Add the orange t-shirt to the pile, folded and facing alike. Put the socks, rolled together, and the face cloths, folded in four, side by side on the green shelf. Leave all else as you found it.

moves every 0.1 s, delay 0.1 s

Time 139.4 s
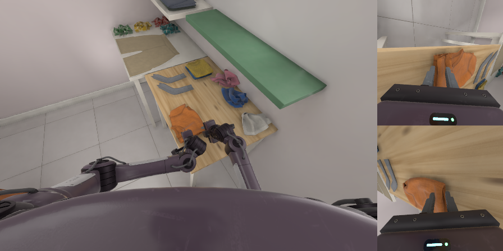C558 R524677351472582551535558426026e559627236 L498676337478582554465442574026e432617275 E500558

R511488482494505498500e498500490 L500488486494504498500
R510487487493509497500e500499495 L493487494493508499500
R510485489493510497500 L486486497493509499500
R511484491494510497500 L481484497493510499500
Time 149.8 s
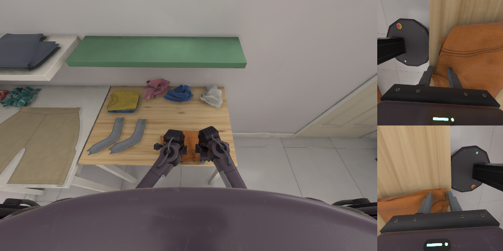C558 R520682313497600491498491400038e554627233 L490684313503600495503505600038e446627237 E500558

R500500499 L500501499
L500501499500500500500
R500501499
hold
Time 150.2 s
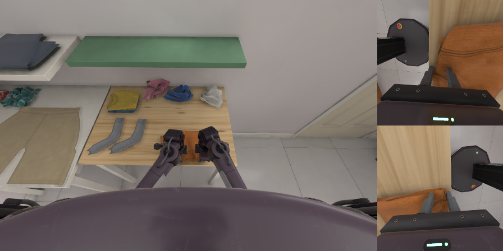C558 R520683313497600492498492400033e554627233 L490684313503600495503505600033e446627237 E500558

R500501499500500500495 L500501498500500500495
hold
hold
hold
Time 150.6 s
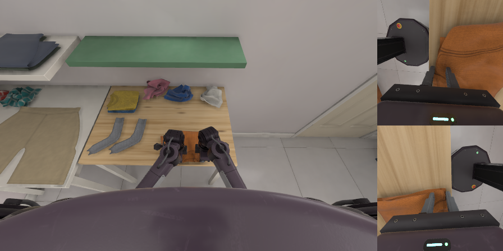C558 R520683313497600492498492400028e554627233 L490684313504600495503505600028e446627236 E500558

R500500498499500500495 L500502499499500500495
R500501498
R500501499 L499501499
hold
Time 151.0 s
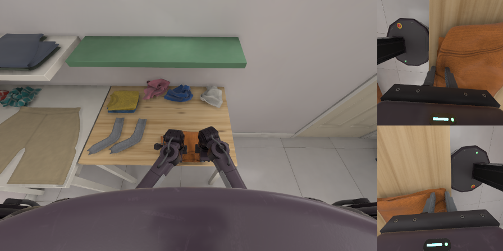C558 R520683313497600491498491400023e554627233 L490684313504600495503505600023e446627237 E500558

R500501499500500500495 L500501498500500500495
hold
hold
L499501499
R500500499500500500495 L499501499500500500495
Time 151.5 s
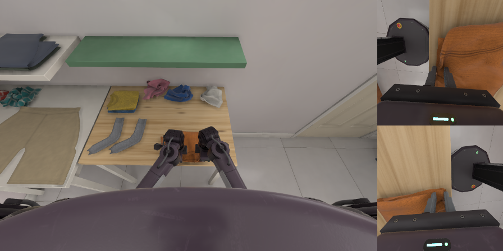C558 R520683313496600491498491400019e554627233 L490684313504600495503505600018e446627236 E500558

hold
R500501498
hold
R500501499500500500495 L500501499499500500496
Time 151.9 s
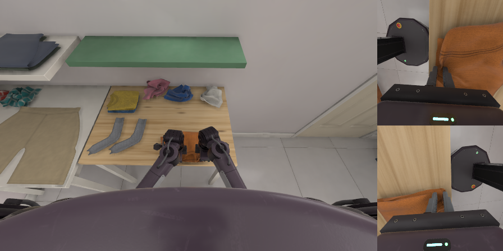C558 R520683313496600491498491400014e554627233 L490684313504600495503505600014e446627236 E500558

hold
L500501499500500500497
R499500499
R499500499500500500497
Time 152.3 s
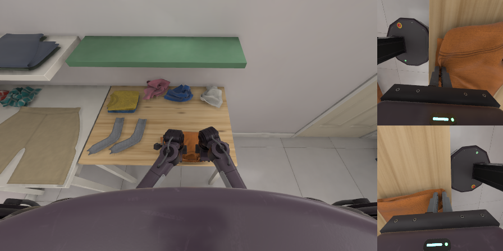C558 R520683313496600491498491400010e554627233 L490684313504600494503505600005e447627236 E500558

R500501499
hold
hold
L500502499500500501495
hold
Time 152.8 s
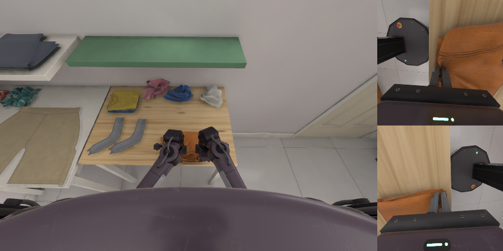C558 R520683313496600491498491400005e554627233 L490684313504600495503505600005e447627236 E500558

L499501499
hold
hold
hold
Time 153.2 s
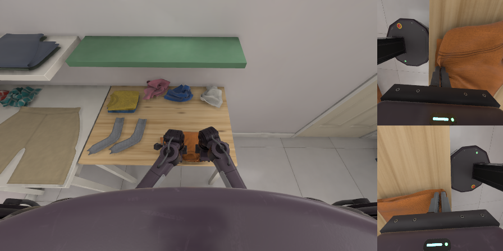C558 R520683313496600491498491400005e554627233 L490684313503600495502505600002e446627237 E500558

hold
L500502499
hold
hold
hold
L500501499
hold
hold
hold
L500502499
hold
hold
L500501499
hold
hold
hold
L500502499
hold
L500501499
hold
hold
hold
L500502499
hold
hold
L500501499
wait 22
R500496500502500500500 L499495500502500499500
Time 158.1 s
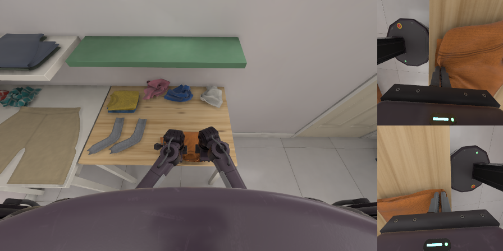C558 R520683313496600491498491400005e554627233 L490684313503600495502505600002e446627237 E500558

R500491500505500501500 L498488501504500499500
R501486501507501501500 L498482503506500499500
R501482503508501501500 L499479504507500499500
R501480505509500501495 L498478506508500499500
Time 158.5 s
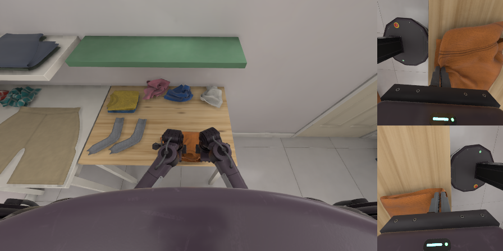C558 R520679313496600497497497400004e557627230 L489679314505600500503500600002e444627235 E500558

R501479507510500501500 L497477508508500499500
R501477511509501500500 L497476512508500499500
R501476514508501500500 L498475516508500500500
R501475518508500500500 L498475519508499500500
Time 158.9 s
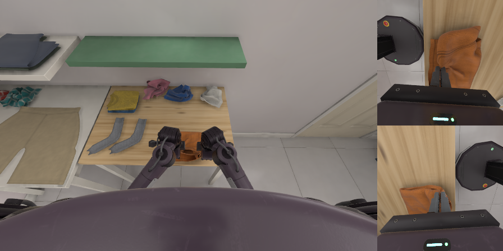C558 R521670316495599511496511401004e562626229 L488669318506599512502488599002e438627236 E500558

R501475521508500500500 L497477520508499500500
R501477522509501499500 L498480521508500500500
R501480522509501499500 L499482522508500500500
R501484523508500500500 L499484522508499500500
